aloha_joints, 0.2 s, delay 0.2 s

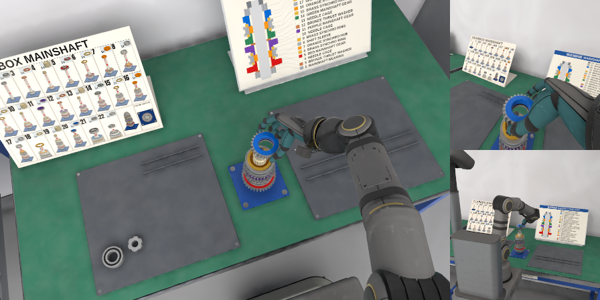R joints 10 4 -12 117 64 50 -49, 478 4 228, 0 61 -79, 100 1 0, 41, tips 11 2 105, 12 73 105, 5 38 53. Torso joints 507. Base. Camera 151 165 983, 41 -9 -91, -31 -95 -5
[0.171, 0.068, -0.204, 2.047, 1.113, 0.868, -0.853, 0.51, 0.011, 0.002, 0.105, 0.012, 0.073, 0.105, 0.005, 0.038, 0.053, 0.507, 0.000, 0.000, 0.000]

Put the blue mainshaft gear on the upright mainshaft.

[0.161, 0.074, -0.191, 2.055, 1.149, 0.853, -0.864, 0.31, 0.014, 0.027, 0.103, 0.015, 0.047, 0.101, 0.005, 0.038, 0.053, 0.507, 0.000, 0.000, 0.000]
